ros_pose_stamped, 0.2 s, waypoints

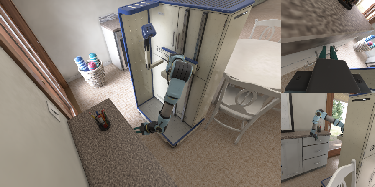R 294 -681 107, -64 -55 -54, -77 49 41, 13. Camera 767 -837 972, -61 35 -71, 58 81 -11
pose: {position: {x: 0.2942, y: -0.6808, z: 0.1066}, orientation: {x: 0.501, y: -0.721, z: 0.047, w: 0.477}}
gripper: {position: 0.0127}

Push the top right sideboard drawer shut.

pose: {position: {x: 0.2935, y: -0.6828, z: 0.1069}, orientation: {x: 0.500, y: -0.721, z: 0.047, w: 0.478}}
gripper: {position: 0.0129}
